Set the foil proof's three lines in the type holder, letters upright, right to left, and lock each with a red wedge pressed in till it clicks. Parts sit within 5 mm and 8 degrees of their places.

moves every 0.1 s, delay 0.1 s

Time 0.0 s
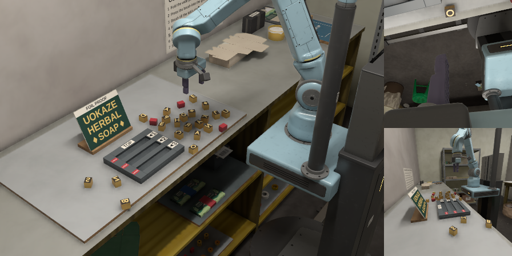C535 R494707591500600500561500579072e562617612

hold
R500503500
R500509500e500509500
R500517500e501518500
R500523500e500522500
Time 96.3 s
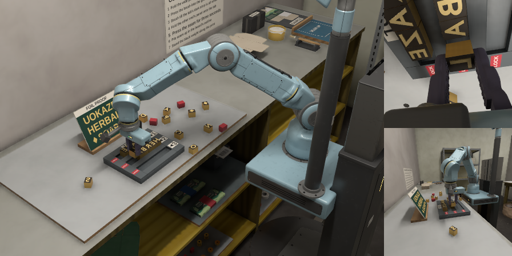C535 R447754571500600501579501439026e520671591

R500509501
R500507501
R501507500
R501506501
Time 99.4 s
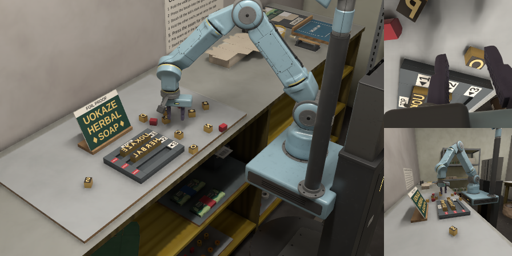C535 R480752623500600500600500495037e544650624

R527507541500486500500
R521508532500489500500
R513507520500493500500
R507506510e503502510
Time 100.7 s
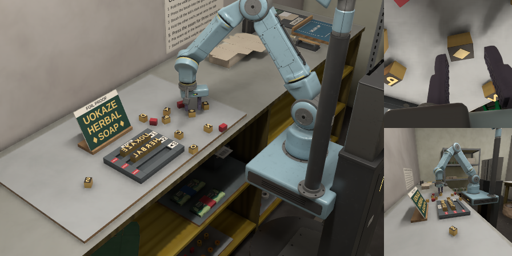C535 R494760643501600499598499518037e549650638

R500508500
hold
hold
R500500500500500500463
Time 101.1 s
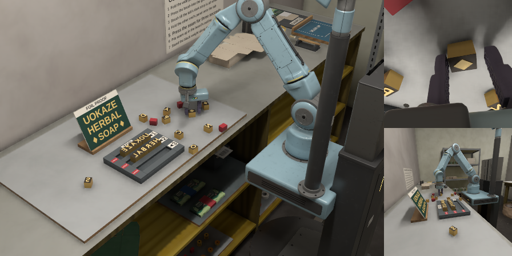C535 R494762643501600499598499518037e548651638

hold
hold
hold
hold
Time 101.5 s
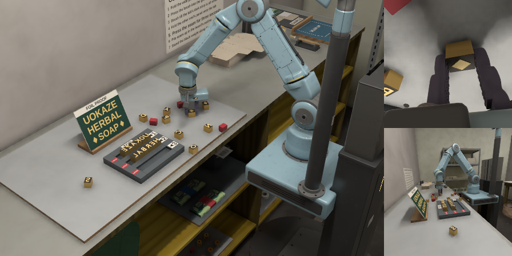C535 R494762643501600499598499518026e548651638

hold
R500488500
R499476500
R499472497500501500500
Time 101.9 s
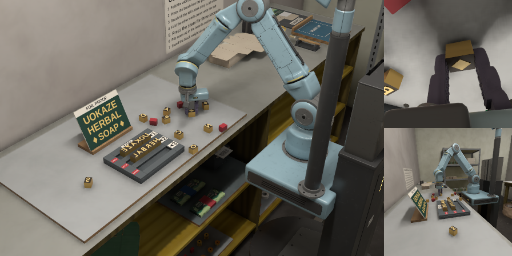C535 R494761643501600499598499518026e549650638

R498475493500503500500
R494482484500507500500
R491490474500511500500
R486496463500515500500
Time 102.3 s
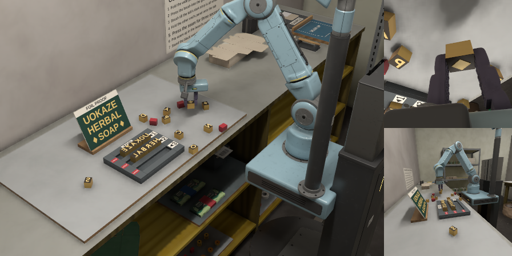C535 R493750640501600499599500512026e554646633

R484498455500518500500
R483500451500519500500
R483500451500520500500e486503476
R482499450500521500500e485504476
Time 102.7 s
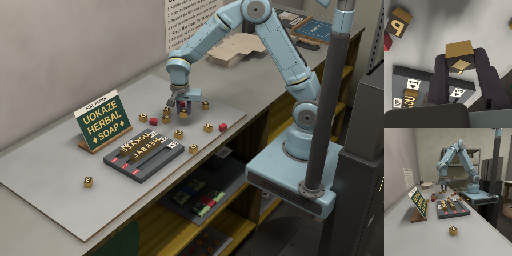C535 R486749622501600500599499487026e549646623

R482500451500520500500
R483501451500520500500
R484502452500519501500
R486503459500517501500
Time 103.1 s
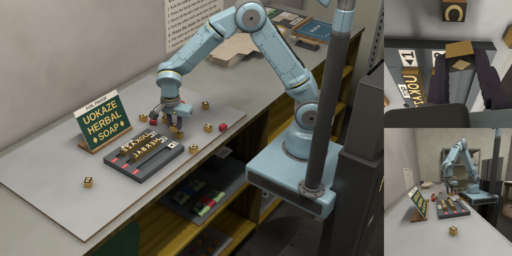C535 R479749600501600500590499457026e542648611

R489504469499513500500
R493504480499508500500
R497503490500504500500
R498501496
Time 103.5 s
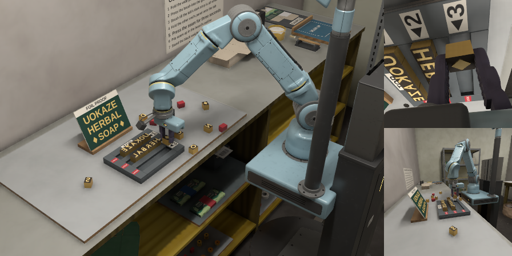C535 R474751585500600500580499439026e537652602

hold
hold
hold
R501506500
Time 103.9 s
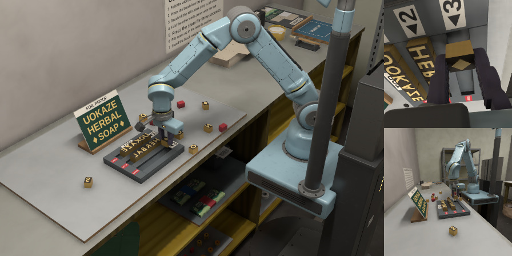C535 R474752585500600500579500439026e537652601

R501511500499501500500
R500511501
R500508501500500500500
R500508500
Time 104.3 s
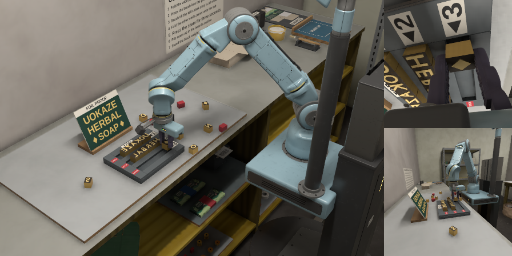C535 R474755585500600499579499438026e535653602

R501508500
R501506501
R501503501
hold
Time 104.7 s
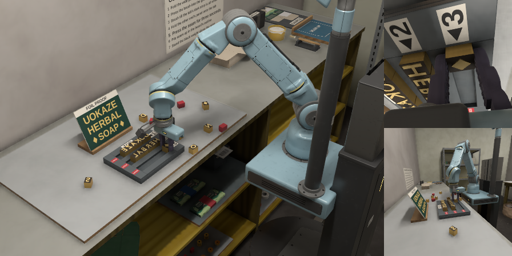C535 R474758585500600499579499439026e534654601

hold
R500500500
hold
R500500500500500500510
R500500500500500500506
hold
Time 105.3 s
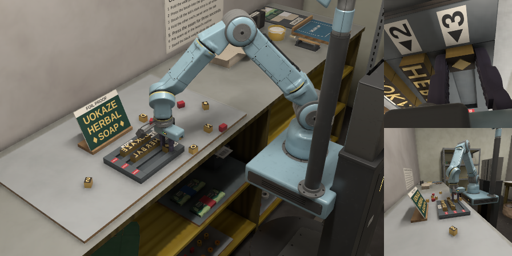C535 R474759585500600499579499439032e534654601

hold
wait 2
R499493500
R499487500
R498484499500498501500
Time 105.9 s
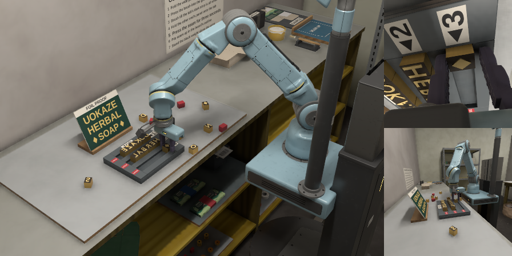C535 R474758585500600499579499439032e534654601

R494485496500494501506
R487489490499486502500
R480495484499478504500e491508504
R472499478500470506500e485514503
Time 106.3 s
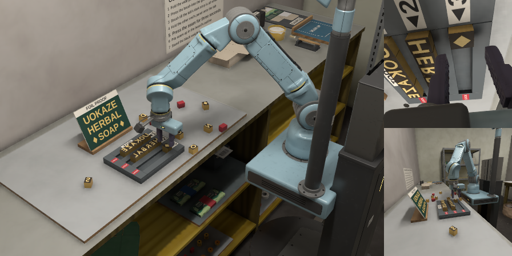C535 R471752583499600499585500447038e535653602

R467499473500465507500
R465500472501464507500
R465500472502463508500
R465501472502462508500
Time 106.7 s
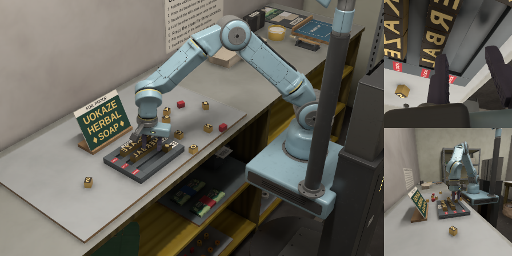C535 R458751572491599496599509494038e528660602

R465500472503462509500
R465500472505463509500
R466500471506463510500
R465500472506464510500
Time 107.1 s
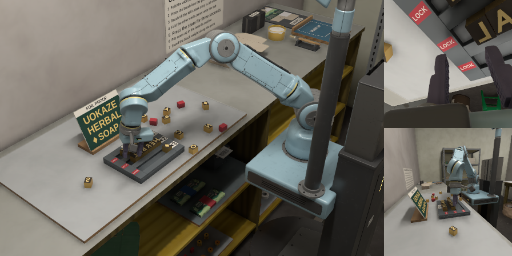C535 R442751560481598493585520549038e519671598

R465500472507464510500
R465502472508464510500
R467504473508465510500
R471506477507470509500
